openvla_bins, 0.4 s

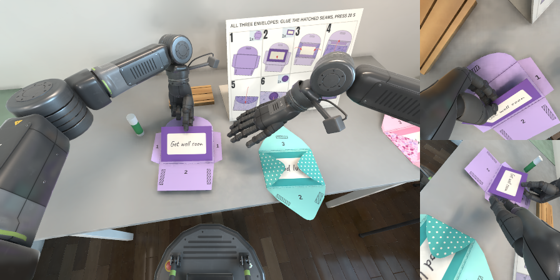R 166 -5 504, 17 52 83, -98 8 16, 30, tips 56 103 75, 27 144 97, 4 153 102, -18 145 97, -40 123 85. L -75 -40 550, 0 100 -6, -2 -6 -100, 0, tips 15 -40 124, 24 -52 125, 6 -51 124, -11 -43 56, -22 -42 51. Base. Head 0 49. Camera 493, 0 -53 -85

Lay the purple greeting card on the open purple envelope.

128 128 128 128 128 128 80 128 128 128 128 128 128 128 128 128 128 128 128 128 128 128 128 129 129 128 128 128 0 127 136 130 129 123 130 128 124 130 128 128 128 128 128 128 128 128 128 128 128
